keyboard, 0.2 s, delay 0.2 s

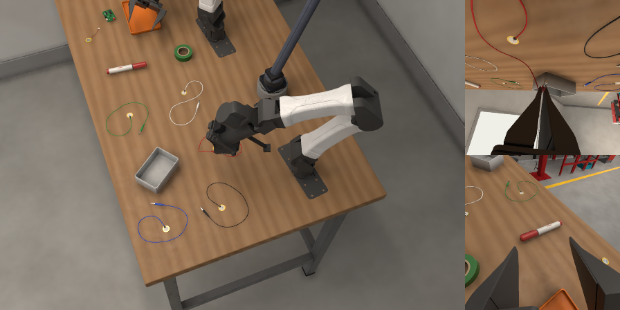R -261 1320 1229, -34 46 -82, -91 -36 18, 75. L -1 1345 764, -66 74 9, -15 -2 -99, 4. Camera 1434, 3 87 49, 100 -3 0

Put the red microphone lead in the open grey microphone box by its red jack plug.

L> d7 r43 w15 i1 j4 x4
